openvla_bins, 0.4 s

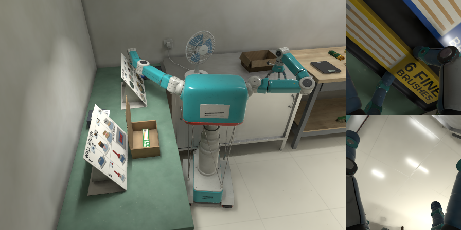R 765 -263 1829, 3 79 62, 100 2 -8, 126, tips 0 -73 123, 94 0 110, 0 72 123, -94 0 110. L -353 -377 2217, -4 71 70, 99 -5 11, 38, tips 0 26 123, 96 0 109, 0 -26 123, -93 0 112. Base. Camera 1045, -2 -80 -60

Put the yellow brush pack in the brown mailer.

128 128 128 128 128 128 255 128 128 128 128 128 128 128 128 128 128 128 128 128 128 128 128 128 128 39 128 118 124 123 128 132 128 140 122 135 128 134 128 128 128
